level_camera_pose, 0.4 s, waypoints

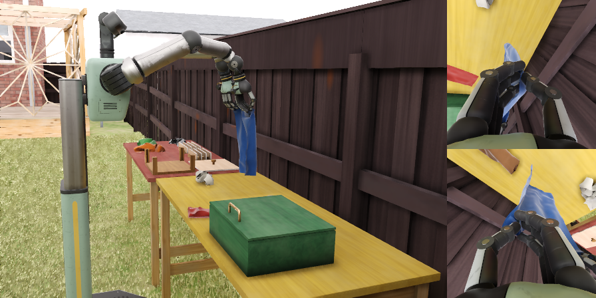R 126 175 2111, 29 95 10, -83 20 53, 1, tips 0 -11 144, 23 -2 145, 0 7 149, -23 -2 145. L 61 178 2283, 28 95 11, 73 -29 62, 0, tips 0 7 146, 23 -3 146, 0 -10 149, -23 0 146. Base. Camera 634, 0 18 98, 100 -1 0
R532544778529595510417520553001t500500500i500500500m500500500r500500500 L515544821528595511573471562000t500500500i500500500m500500500r500500500 B500500500

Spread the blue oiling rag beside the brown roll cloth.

R533544778531594511418521553000t500506497m500491496 L516545821529595511573470562000t500489495i500502499m500511496r500503499
